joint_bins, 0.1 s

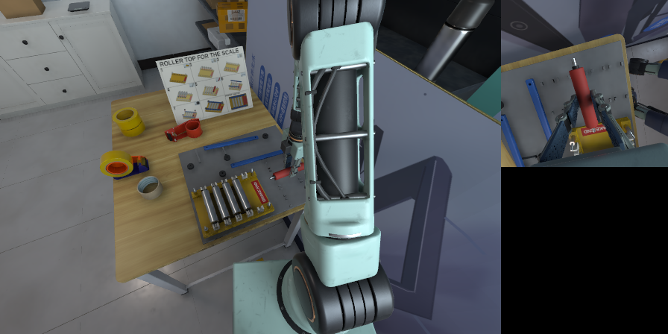R joints -9 36 -18 117 21 29 45, 458 -49 84, 1 -1 -100, -94 -35 0, 29. Torso joints 327. Camera -6 131 735, 59 -3 -80, -6 -100 0

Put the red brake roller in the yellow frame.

138 120 140 135 128 125 104 38 128
